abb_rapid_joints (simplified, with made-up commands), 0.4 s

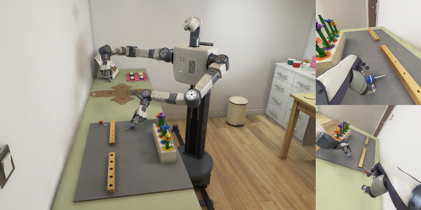R joints 25 88 -14 95 114 -72 -24, 470 -450 276, -10 17 -98, 84 54 0, 17, tips 15 24 125, 15 70 125, 6 43 74, -10 40 66, -21 39 60. L joints 56 -7 -86 72 6 -89 142, 587 -151 52, 44 -37 -82, -66 -75 -1, 33, tips 15 -13 124, 15 -80 125, 6 -44 74, -10 -40 66, -21 -39 60. Torso joints 713. Base. Camera 1625 765 806, -75 -52 -41, -57 82 1
T_ROB_R: MoveAbsJ [25.0,87.7,-14.3,95.5,114.3,-71.7,-24.3], v10, fine, tool0;
T_ROB_R: g_MoveTo 17.4;
T_ROB_R: Set_thumb [15.3,24.1,124.6];
T_ROB_R: Set_index [15.0,70.1,125.1];
T_ROB_R: Set_middle [6.4,43.0,73.5];
T_ROB_R: Set_ring [-9.8,39.7,65.9];
T_ROB_R: Set_little [-21.3,39.3,59.5];
T_ROB_L: MoveAbsJ [56.2,-7.5,-86.1,72.3,5.9,-89.4,141.8], v10, fine, tool0;
T_ROB_L: g_MoveTo 33.4;
T_ROB_L: Set_thumb [15.2,-13.2,124.3];
T_ROB_L: Set_index [15.1,-79.6,125.5];
T_ROB_L: Set_middle [6.2,-43.6,74.3];
T_ROB_L: Set_ring [-9.6,-40.4,65.7];
T_ROB_L: Set_little [-21.4,-39.3,59.6];
Set_torso [712.9];
Set_base [0.0,0.0,0.0];

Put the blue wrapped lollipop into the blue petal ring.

T_ROB_R: g_MoveTo 17.8;
T_ROB_R: Set_thumb [15.4,24.2,124.7];
T_ROB_R: Set_index [14.9,70.5,125.1];
T_ROB_R: Set_middle [6.3,43.2,73.8];
T_ROB_R: Set_ring [-9.8,40.0,65.5];
T_ROB_R: Set_little [-21.5,39.7,59.0];
T_ROB_L: MoveAbsJ [54.8,-8.1,-87.7,69.8,3.8,-87.6,142.3], v50, fine, tool0;
T_ROB_L: g_MoveTo 22.2;
T_ROB_L: Set_thumb [15.3,-20.8,124.3];
T_ROB_L: Set_index [15.1,-70.9,125.5];
T_ROB_L: Set_middle [6.3,-43.7,74.4];
T_ROB_L: Set_ring [-9.6,-40.4,65.8];
T_ROB_L: Set_little [-21.2,-39.3,59.7];
Set_base [0.1,0.1,0.0];
